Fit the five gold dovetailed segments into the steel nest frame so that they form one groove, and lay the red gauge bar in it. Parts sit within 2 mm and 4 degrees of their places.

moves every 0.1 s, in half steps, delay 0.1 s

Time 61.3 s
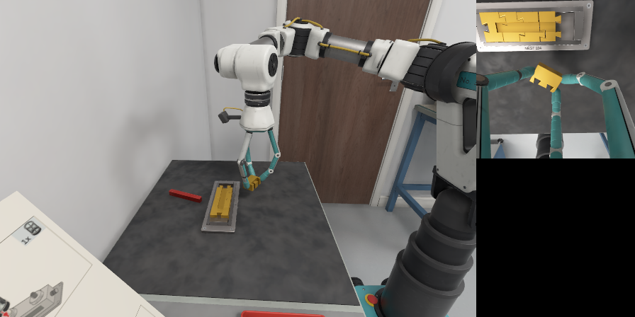C527 R511587386500600500565500576035t500457700i513508700m488508700e551502465

R433502521500618500500e494496487
R439506518502606501500
R448510514502592501500
R462512510501568503500
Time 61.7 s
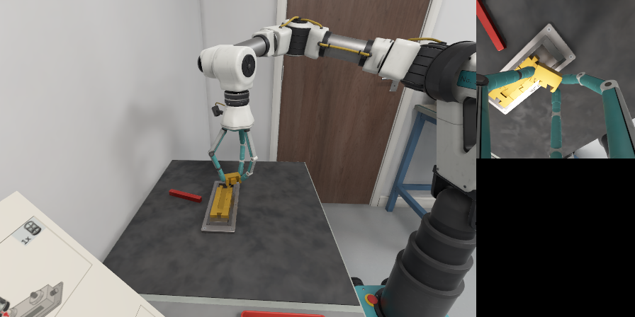C527 R500588390500600500598500520035t500457700i513508700m488508700e550502462

R475512507499546502500
R489508503499524502500
hold
hold
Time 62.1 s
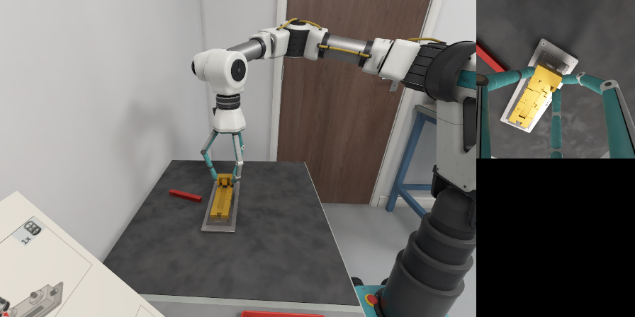C527 R495591391500600500600500494035t500457700i513508700m488508700e549503461

R501498498502502501500
hold
R501496498
hold
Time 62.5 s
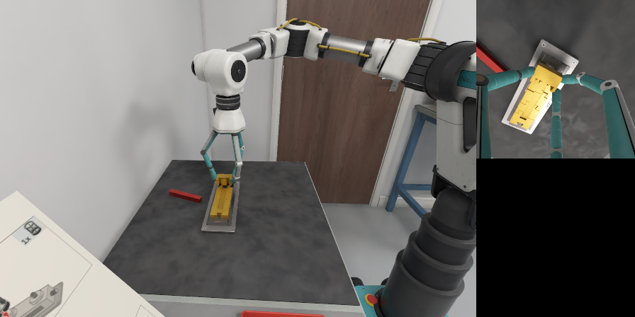C527 R495591391500600500600500493035t500457700i513508700m488508700e549503461

hold
hold
R502496497
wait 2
R504498498
R506500497498500499500
R506504497
R504506498
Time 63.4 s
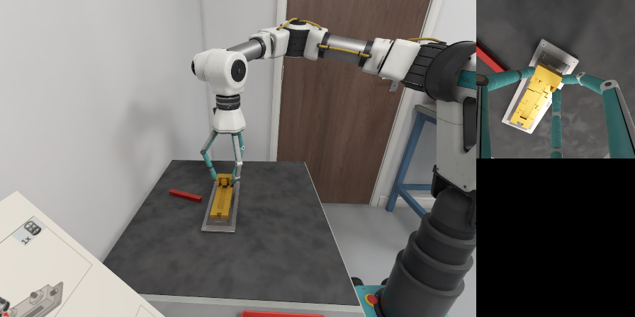C527 R495591391500600500600500493035t500457700i513508700m488508700e549503461

R504506498
hold
R505500499
R505500499
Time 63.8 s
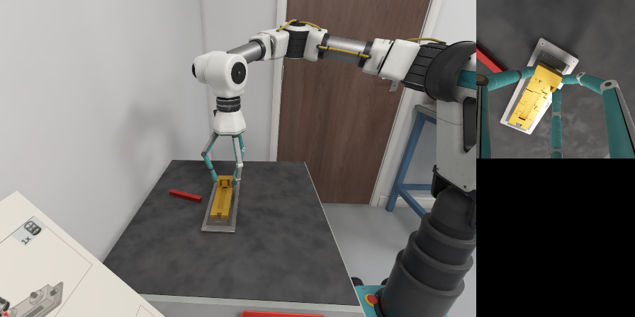C527 R495592391500600500600500493035t500457700i513508700m488508700e549504461

R504502498
R502504497
R499506497
R499510497
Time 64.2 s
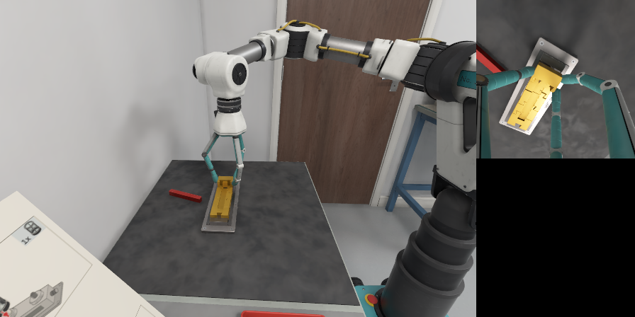C527 R496593391500600500600500493035t500457700i513508700m488508700e549504461

R499510497
R502510497
R503512499
R503512499
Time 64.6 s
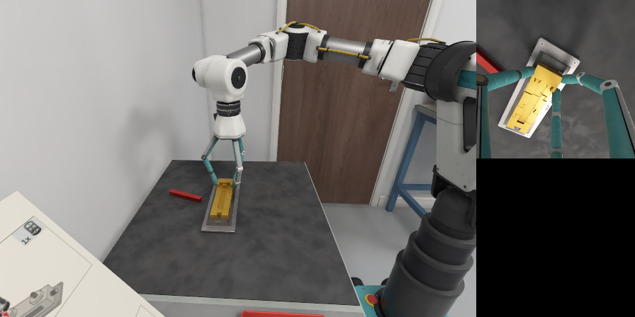C527 R495595391500600500600500493035t500457700i513508700m488508700e548505461

R502510501t500509499i498498499m500498500
Rt500513498i497497498m500497499
R503500499t500518497i496495497m501495498
Rt500522496i495492496m502491497
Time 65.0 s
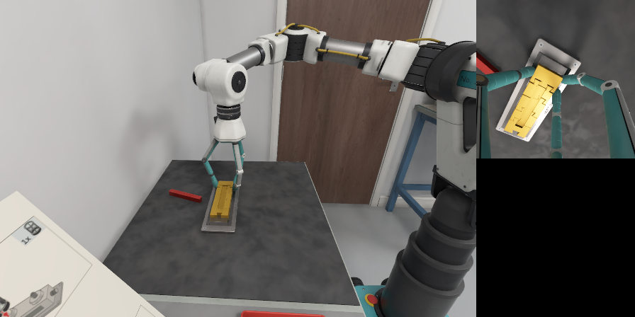C527 R495597391500600500600500493037t500457700i512510700m487510700e548506461

Rt500525495i494488496m504488497
Rt500528494i494485496m505485496
Rt500488500i510506500m490506500
Rt500477499i514508499m485508499
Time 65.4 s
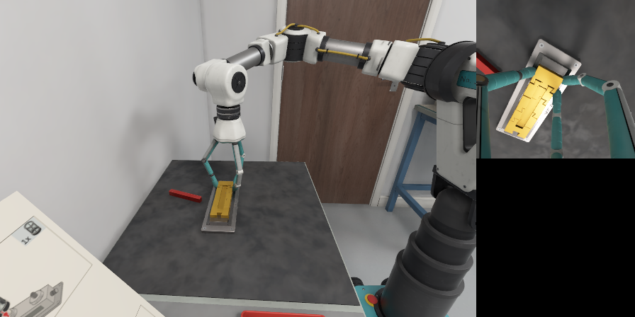C527 R495597391500600500600500493036t500459700i512510699m487510700e548506461

Rt500473499i513508498m486509499
Rt500486500i513507500m489507500
Rt500505501i505501501m497500501
Rt500512501i501498502m500498501
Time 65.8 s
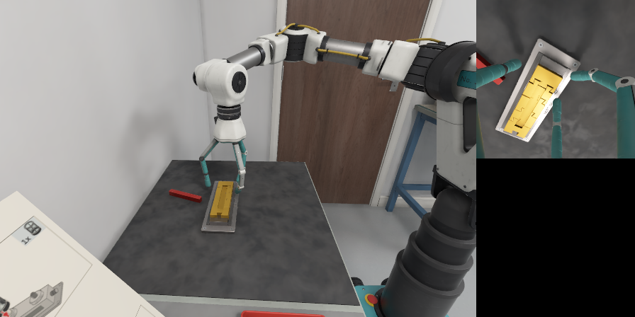C527 R495597391500600500600500493078t500434699i529519698m471519699e548506461

Rt500510500m503497500
Rt500505500i498498500m502498500
Ri499499500
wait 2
R503476499
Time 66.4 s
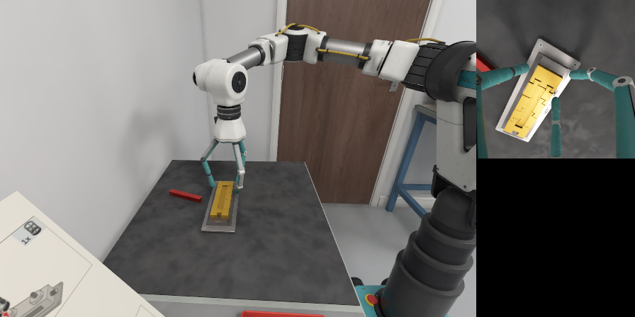C527 R495597391500600500600500493065t500446700i527516700m473516700e548506461

R501456498500498500500
R495446497500492500500
R486456497500482500500
R467468493500462500500
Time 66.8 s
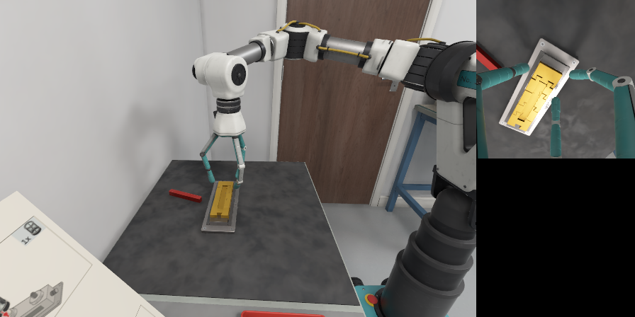C527 R495592391500600499600500494065t500446700i527516700m473516700e549504461

R449478489502442501500
R427486486502418501500
R412494484502402501500
R403500484500392500500e466524427
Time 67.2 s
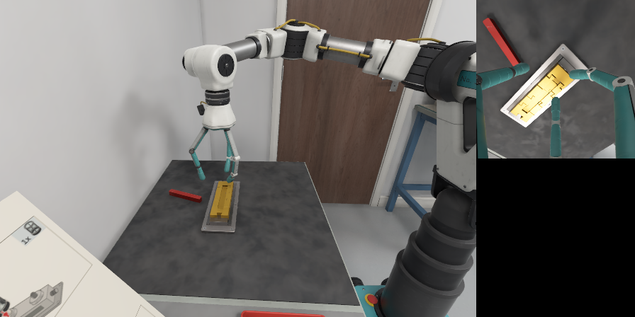C527 R487587390500600500597500524065t500446700i527516700m473516700e546504456

R403506484499390502500
R412512484501398503500
R427516486501412503500
R446518490501436503500
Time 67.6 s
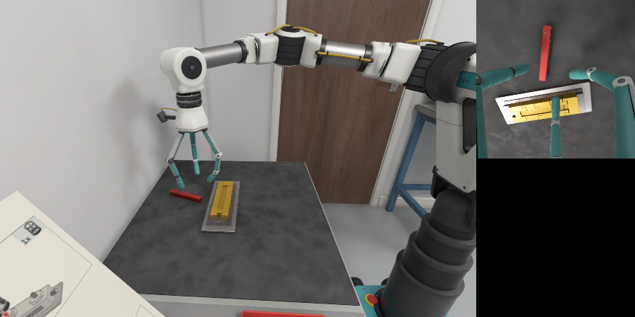C527 R471589387501600500565500576065t500446700i527516700m473516700e540509443

R465518494501456503500
R481510496501476503500
R495504497
hold
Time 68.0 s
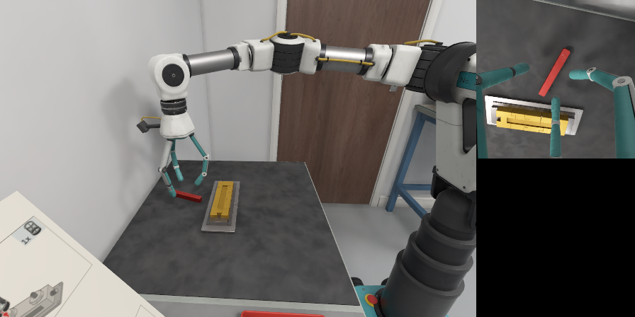C527 R463592386501600500539499592065t500446700i527516700m473516700e538513436

hold
hold
R503510499
R503520499
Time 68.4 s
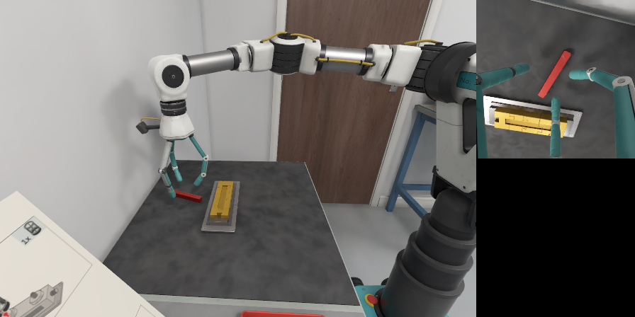C527 R463592386500600500538500593065t500446700i527516700m473516700e537513436

R503530499
R503530499
R503526499
R501518498
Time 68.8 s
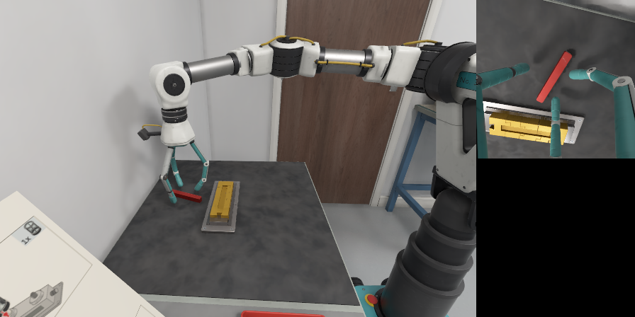C527 R463597386500600500538500593065t500446700i527516700m473516700e537515436

R501510498
hold
hold
hold
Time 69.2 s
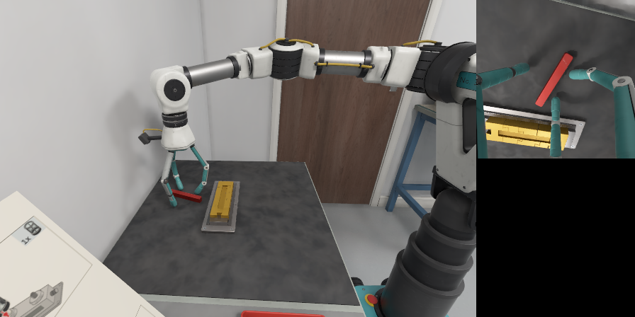C527 R463599386500600500538500592065t500446700i527516700m473516700e537516436

Rt500514500i490494500m510494500
Rt500519501i486492500m514492500
Rt500517501
Rt500516501
Rt500517500
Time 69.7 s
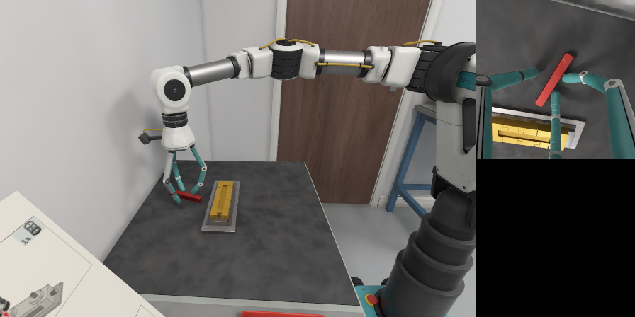C527 R463599386500600500538500593034t500464701i515509700m485509700e537516436

Rt500517499
Rt500518498
Rt500515498
R503498499t500518497i500499500
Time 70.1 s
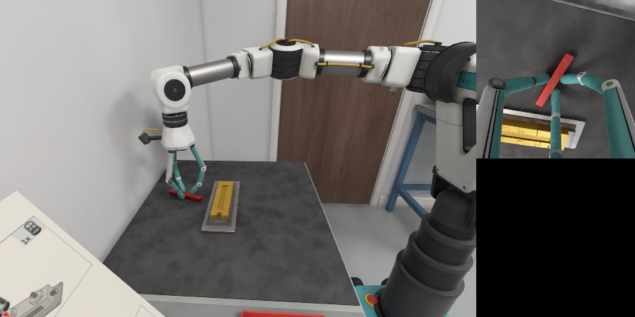C527 R463599386500600500538500593019t500484700i513509700m487509700e537516436

Rt500520495i500495499m500496499
Rt500522493i500491499m499491499
Rt500525490i500485498m499486498
Rt500526489i500480497m500480497
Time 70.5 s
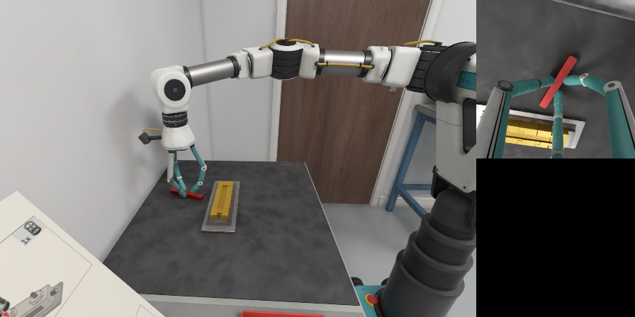C527 R463599386500600500538500593018t500492701i514513700m486513700e537516436

Ri499477496m501477496
hold
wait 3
R504484498
R504466498500502500500
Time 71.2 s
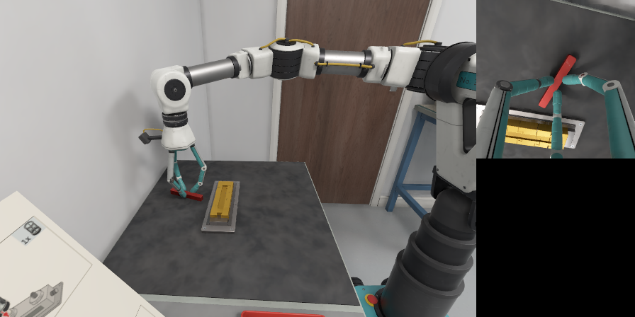C527 R463599387500600500538500592017t500491701i514511700m486511700e537516436

R507446495500508500500
R516438493501518498500
R530444487505538496500
R543456481506558494500
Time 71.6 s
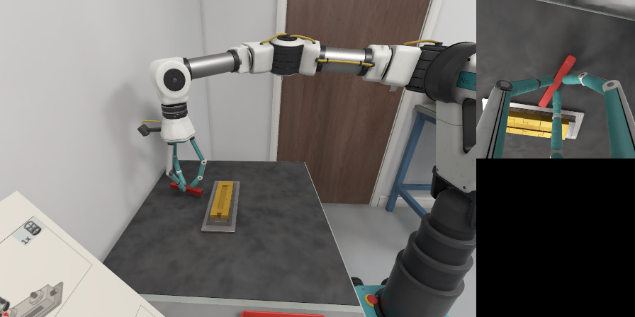C527 R464593386500600500542500591017t500490701i514511700m486511700e538513436

R561474475506580490500
R571486469505596487500
R580496470504606484500
R580502470505608482500e505496515
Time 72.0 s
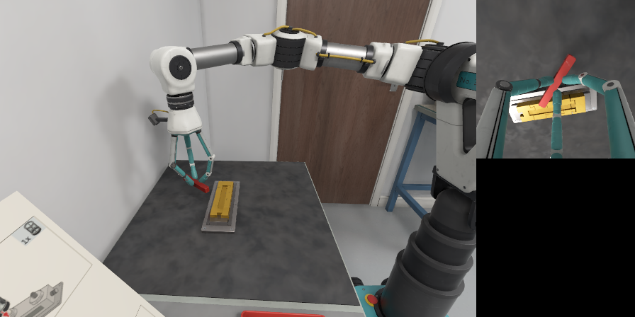C527 R473587383506600502575494566017t500490701i514511700m486511700e538509437

R573508473503598483500
R563510478501584487500
R547512483499562490500
R532512488498542492500
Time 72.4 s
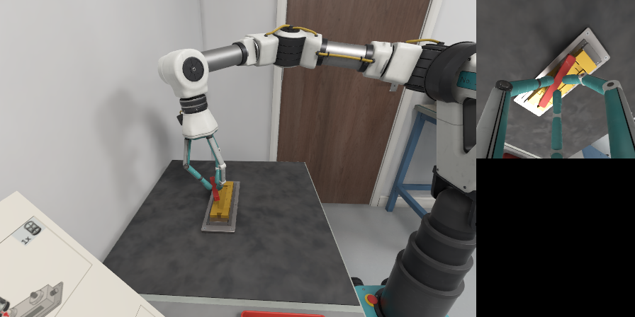C527 R485589378515599498598486515017t500490701i514511700m486511700e539508441

R518508492499524495500
hold
hold
hold
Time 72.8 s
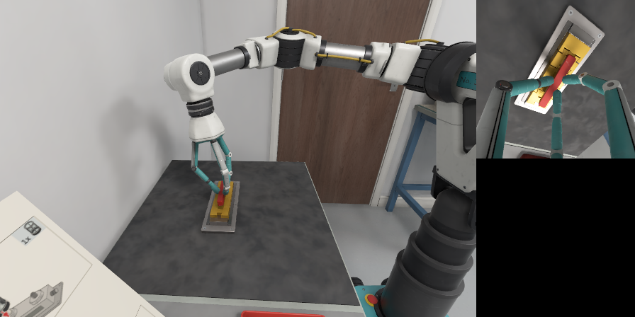C527 R489590376517598494598482496017t500490701i514511700m486511700e540509444

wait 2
R503500499497500501500
R503502502
R502506504496500500500
R503506502
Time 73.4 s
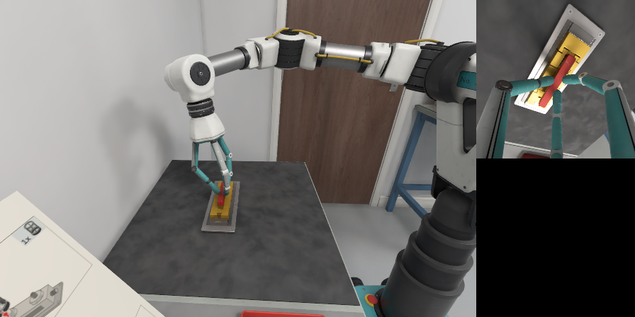C527 R489591377517598493598482496017t500490701i514511700m486511700e540510444

R501504503
R501502503502498501500
R500502500509498501500
R502502497513500501500
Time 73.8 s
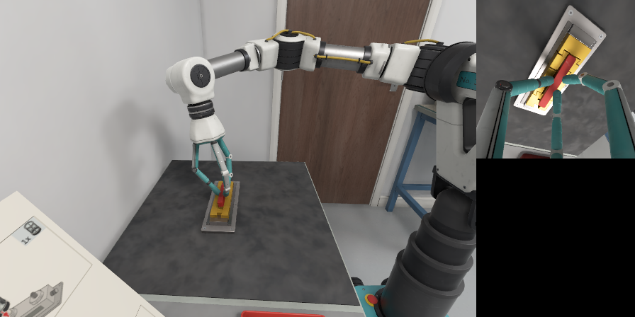C527 R489592377518598492598482496017t500490701i514511700m486511700e540511445

R500502496512504502500
R499502497508506507500
R504502498505504519500
R511500497504502530500
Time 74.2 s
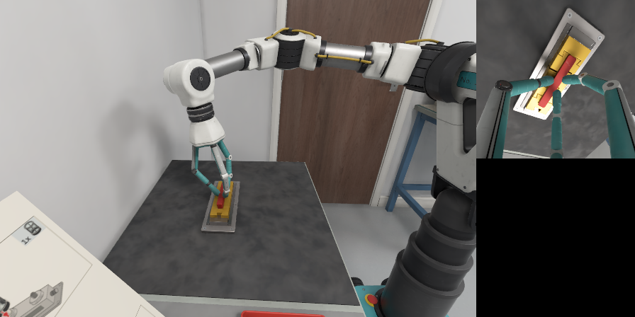C527 R489593377516599498598484494017t500490701i514511700m486511700e540510442

R514500496502500529500t500508496i500495499m500496499
R511498497500500521500t500513494i500493499m501493499
Rt500518491i499490498m501490498
Rt500523490i499486498m501486498
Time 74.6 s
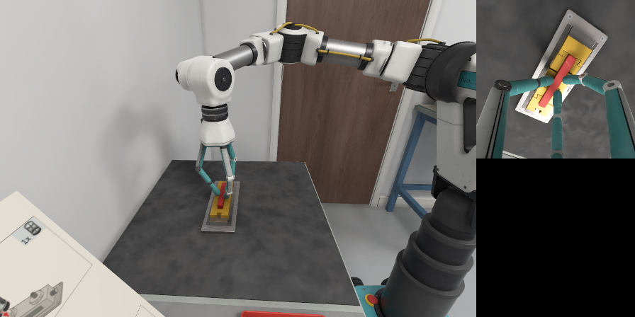C527 R490593377502600499600498493018t500490700i514512700m486512700e542506448

Rt500526489i499482497m501482497
Rt500525490i499479496m502479496
hold
hold
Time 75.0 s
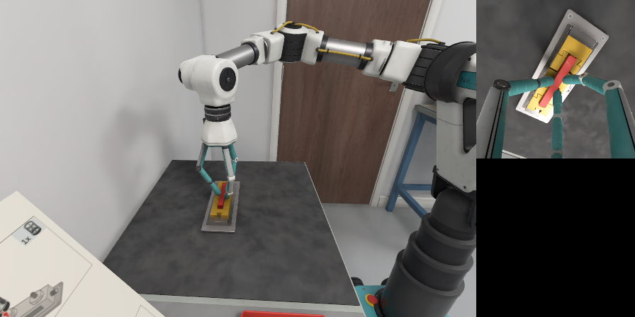C527 R490593377500600499600500493017t500490699i514511700m486511700e542505448

Rt500492500i513508500m485509500
Rt500489499i515510499m487509499
Rt500487499i515510500m487509499
R504498498t500495500i507505500m493505499
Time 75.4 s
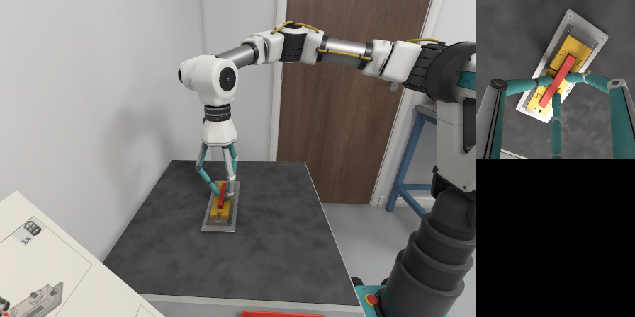C527 R490593377500600499600500493035t500485699i523516700m477516700e542505448

Rt500503501i499497501m499498501
Rt500506501i496495500m502496501
Rt500505501i496495500m504495501
hold
